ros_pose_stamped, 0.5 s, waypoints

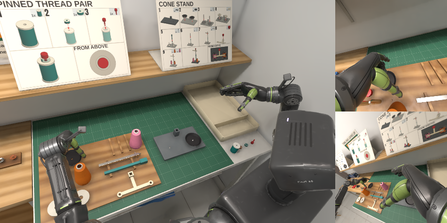R 357 -200 1183, 16 89 -42, 99 -17 0, 96, tips 15 -12 123, 21 106 124, 4 106 125, -13 107 122, -28 104 102. L 627 357 912, 1 -38 -92, -100 -4 0, 72, tips 15 12 123, 15 -105 124, 6 -44 74, -10 -40 66, -21 -39 60. Base. Camera 43 415 1681, 53 -48 -70, -56 -81 14
right_pose: {position: {x: 0.3572, y: -0.2003, z: 1.1829}, orientation: {x: -0.644, y: -0.543, z: -0.413, w: 0.346}}
right_gripper: {position: 0.0960}
right_thumb: {thumb_x: 0.0150, thumb_y: -0.0120, thumb_z: 0.1231}
right_index: {index_x: 0.0211, index_y: 0.1057, index_z: 0.1242}
right_middle: {middle_x: 0.0040, middle_y: 0.1062, middle_z: 0.1253}
right_ring: {ring_x: -0.0125, ring_y: 0.1067, ring_z: 0.1216}
right_little: {little_x: -0.0281, little_y: 0.1044, little_z: 0.1022}
left_pose: {position: {x: 0.6268, y: 0.3566, z: 0.9117}, orientation: {x: 0.708, y: -0.679, z: 0.140, w: 0.137}}
left_gripper: {position: 0.0718}
left_thumb: {thumb_x: 0.0148, thumb_y: 0.0124, thumb_z: 0.1229}
left_index: {index_x: 0.0151, index_y: -0.1052, index_z: 0.1236}
left_middle: {middle_x: 0.0061, middle_y: -0.0436, middle_z: 0.0738}
left_ring: {ring_x: -0.0096, ring_y: -0.0401, ring_z: 0.0658}
left_little: {little_x: -0.0209, little_y: -0.0388, little_z: 0.0598}
base: {forward: 0.0000, left: 0.0000, turn_left: 0.000}

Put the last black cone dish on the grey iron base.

right_pose: {position: {x: 0.3572, y: -0.2002, z: 1.1829}, orientation: {x: -0.644, y: -0.543, z: -0.413, w: 0.346}}
right_thumb: {thumb_x: 0.0149, thumb_y: -0.0119, thumb_z: 0.1231}
right_index: {index_x: 0.0211, index_y: 0.1056, index_z: 0.1243}
right_middle: {middle_x: 0.0039, middle_y: 0.1062, middle_z: 0.1253}
right_ring: {ring_x: -0.0126, ring_y: 0.1067, ring_z: 0.1216}
right_little: {little_x: -0.0282, little_y: 0.1043, little_z: 0.1022}
left_pose: {position: {x: 0.6412, y: 0.4053, z: 0.8714}, orientation: {x: 0.725, y: -0.662, z: 0.139, w: 0.131}}
left_gripper: {position: 0.0713}
left_thumb: {thumb_x: 0.0152, thumb_y: 0.0121, thumb_z: 0.1233}
left_index: {index_x: 0.0150, index_y: -0.1052, index_z: 0.1236}
left_middle: {middle_x: 0.0061, middle_y: -0.0437, middle_z: 0.0739}
left_ring: {ring_x: -0.0096, ring_y: -0.0400, ring_z: 0.0655}
left_little: {little_x: -0.0207, little_y: -0.0387, little_z: 0.0598}
base: {forward: -0.0001, left: 0.0002, turn_left: 0.000}
